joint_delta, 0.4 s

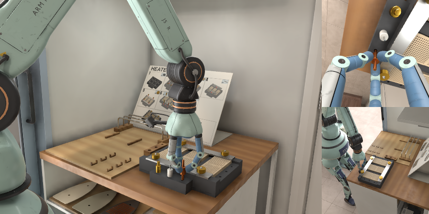R joints 26 23 119 3 32 -21, 366 -188 70, -1 -2 -100, 99 -13 -1, 10, tips 0 -13 146, 11 6 146, -12 7 146. Torso joints 291. Base. Camera -246 -577 405, 77 59 -24, 61 -79 2

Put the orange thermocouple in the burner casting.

R499508502500490500490t500508496i489494494m509494495 B500500500
